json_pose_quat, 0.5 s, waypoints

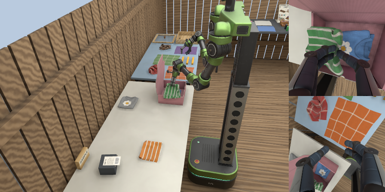R 381 -604 292, 37 -8 -92, -81 -51 -28, 40, tips 0 -29 146, 12 28 146, -12 28 147. L 445 -171 151, 22 26 -94, 3 -97 -26, 0, tips 0 7 142, 12 -9 145, -12 -11 145. Base. Camera 167 1668 1299, 24 -79 -56, -97 -25 -7
{"right": {"position": [0.381, -0.604, 0.292], "rotation": [0.058, -0.850, 0.490, -0.186], "gripper": 0.040, "thumb": [0.000, -0.029, 0.146], "index": [0.012, 0.028, 0.146], "middle": [-0.012, 0.028, 0.147]}, "left": {"position": [0.445, -0.171, 0.151], "rotation": [0.130, -0.985, 0.000, -0.112], "gripper": 0.000, "thumb": [0.000, 0.007, 0.142], "index": [0.012, -0.009, 0.145], "middle": [-0.012, -0.011, 0.145]}, "base": [0.000, 0.000, 0.000]}

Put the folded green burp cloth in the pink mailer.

{"right": {"position": [0.380, -0.603, 0.292], "gripper": 0.039, "thumb": [0.000, -0.029, 0.145]}, "left": {"position": [0.444, -0.222, 0.109], "rotation": [0.123, -0.986, -0.001, -0.112], "thumb": [0.000, -0.008, 0.133], "index": [0.012, 0.006, 0.138], "middle": [-0.012, 0.005, 0.138]}}
